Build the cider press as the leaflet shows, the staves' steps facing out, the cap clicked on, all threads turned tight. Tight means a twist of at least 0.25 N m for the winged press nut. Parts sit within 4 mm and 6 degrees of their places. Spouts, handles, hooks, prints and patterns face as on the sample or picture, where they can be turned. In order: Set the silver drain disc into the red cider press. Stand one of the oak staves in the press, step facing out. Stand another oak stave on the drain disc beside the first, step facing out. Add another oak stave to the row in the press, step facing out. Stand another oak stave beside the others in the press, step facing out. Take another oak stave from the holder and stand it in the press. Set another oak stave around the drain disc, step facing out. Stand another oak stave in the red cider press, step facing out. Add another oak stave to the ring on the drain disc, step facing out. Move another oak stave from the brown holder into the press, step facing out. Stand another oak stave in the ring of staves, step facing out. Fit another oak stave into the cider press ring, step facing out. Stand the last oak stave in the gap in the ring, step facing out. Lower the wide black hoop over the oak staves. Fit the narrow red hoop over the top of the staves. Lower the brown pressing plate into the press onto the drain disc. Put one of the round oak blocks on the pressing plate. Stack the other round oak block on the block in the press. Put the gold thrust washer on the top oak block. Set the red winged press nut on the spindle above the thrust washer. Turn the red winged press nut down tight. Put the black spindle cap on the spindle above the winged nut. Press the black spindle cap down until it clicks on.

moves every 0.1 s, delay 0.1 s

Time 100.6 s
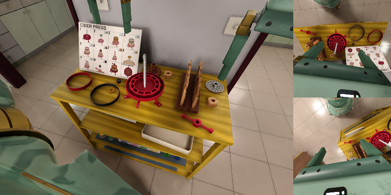C550 R545539285500600500417500556110e600498239 L475544356500600501417500555110e414514326

hold
R505501498500507500500 L501500500
R512502496500518500500 L502500502502499499500
R521504493500530500500 L503500504503498498500
R529506491500540500500 L504501505504497498500
R534507489500547500500 L506501508505496497500
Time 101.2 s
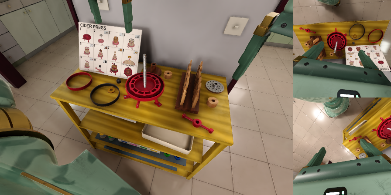C550 R552540283500600500439500579110e603500236 L476544357502600503416500554110e414515326

R535507489500551500500 L507501510507496496500
R536507489500552500500 L509500514509496495500
R536507489500552500500 L511500518511495493500
R536508488499552500500e518515477 L515498523514494491500
R536508489499553500500e516516479 L517495527517495489500
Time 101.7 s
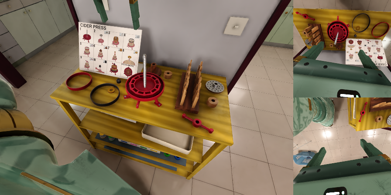C550 R571544277500600501529499596110e615506224 L481545365511597520411500546110e414517327

R536507489500553499500 L520489532520496488500
R537507489501552499500 L522483535523497486500
R537508490505547501500 L524476535527500485500
R537508491510540502500 L525468535530502484500
R535506492514530501500 L526458531533505484500
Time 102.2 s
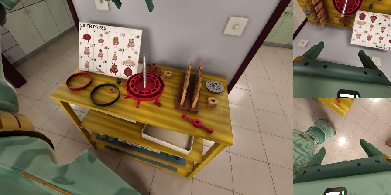C550 R591549271500600506594498533110e623515209 L493536383531576557410504543110e414523329

R532505494517521500500 L526450525535508485500
R529505496518516500500 L526445515537512487500
R528504496518515500500 L526442505538514488500
R528504496518515499500 L525442493538516491500
R529503495518514499500 L524444481538517494500e495504498
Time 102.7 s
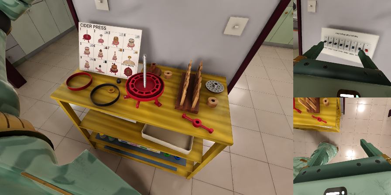C550 R608552269506593536600495495110e627527188 L507509392557519580420492559110e412528329

R528503495518513500500 L523449470538517496500
R525503496517512500500 L522455460538518499500
R520502497513510500500 L520466453537519502500
R514501498509508500500 L518475448537519504500
R509500498506505500500 L517486445536518507500
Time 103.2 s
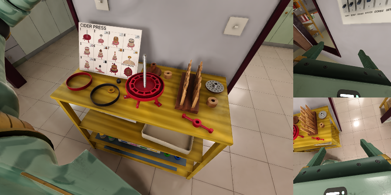C549 R622554267517580558596499472110e624535169 L519486373580471552441450563110e410531329

R505500499 L516497443536518510500
L513508441536517512500
L511519442536516514500
L508531447535515517500
L505541452535514520500
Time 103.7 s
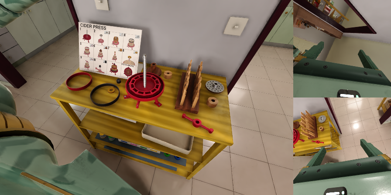C550 R623554266519577561595500470110e623536165 L526490343596472505472408528110e407529326

L500552460536513523500e492484490
L496560471535511525500
L491565484534508527500
L485566495533505529500
L479563507532501530500e494498495
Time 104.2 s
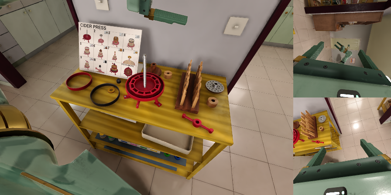C550 R623554266519577561595500470110e623536165 L524520327596522483515407467110e402521321

L474558518530498529500e497504498
L470551527528495528500e496504498
L468542531525493526500e496503498
L467531532522491524500e498502499
R500500499 L467523531519490521500e498503499
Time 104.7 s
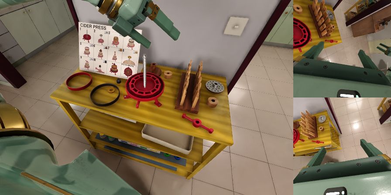C550 R623554266519577561595500470110e623536165 L509547339572568512556452433110e399522319

L469515529517489518500e498502499
L471509525514489515500
L475504521512491512500
L479502516509492509500
L484501513507493507500
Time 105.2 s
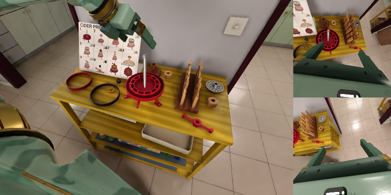C549 R623554266519577561595500470110e623536165 L494554353547577543577488437110e398524318

L488500509505494506500
L490499506504496504500
L492499505503497503500
L495499503502498502500
hold
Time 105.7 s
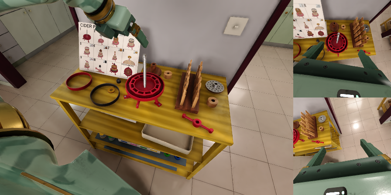C549 R623554266519577561595500470110e623536165 L488554357536577552583499444110e397524317

L500500500
hold
hold
hold
R500500500 L500501499e501505502
R500506500e501510502 L500507500e503521507
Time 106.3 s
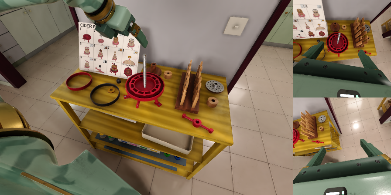C550 R623554266519577561595500470110e623536165 L488554357536577553583500444110e398524318

R500515501e503523504 L500515501e504536511
R501522501e504531505 L500522502e505543511
R501521501e503530504 L500521501e505540509
R499515499e502524503 L499515499
R498506497 L499505498
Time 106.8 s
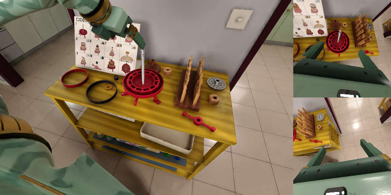C550 R622553263519577560595500470110e622537164 L486554354535577553583500444110e397531318

hold
Re500504500 Le502505503
Re500505502 Le504513505
hold
hold
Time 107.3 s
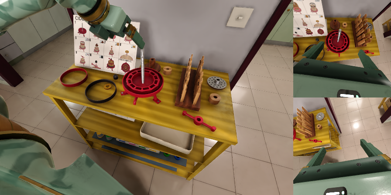C550 R621553262519577561595500470110e622540164 L485553354536577553583500444110e398535320

B502502504
B506507513
B512513524
B516519534
B520524543
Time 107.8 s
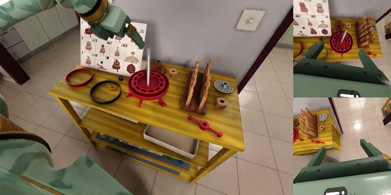C549 R621553263519577561595500470110e622540162 L485553354536577553583500444110e399536320

B523528550
B525530554
B527532557
B527533559
B526532557
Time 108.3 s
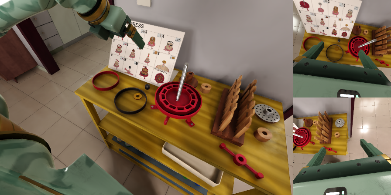C549 R621553263519577561595500470110e622540159 L485553354536577553583500444110e401536320

B524530553
B522526546
B518522539
B514516530
B509510520
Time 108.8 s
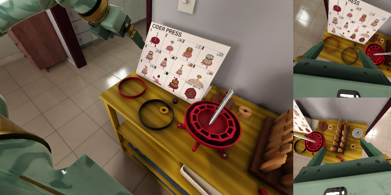C550 R621553262519577560595500470110e622540161 L486553354536577553583500444110e400536319

B504504509
hold
hold
hold
hold
